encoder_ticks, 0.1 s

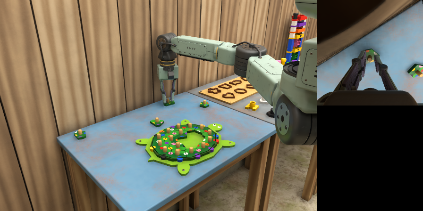R joints 42 94 -90 54 -86 93 -137, 876 -167 33, 0 0 -100, -51 -86 0, 23. Torso joints 574. Base. Camera 28 551 497, 72 -56 -41, -63 -78 -3
2522,3122,1025,2668,1064,3102,494,23,574,0,0,2048

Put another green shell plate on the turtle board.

2523,3122,1025,2668,1064,3101,495,8,574,0,0,2048
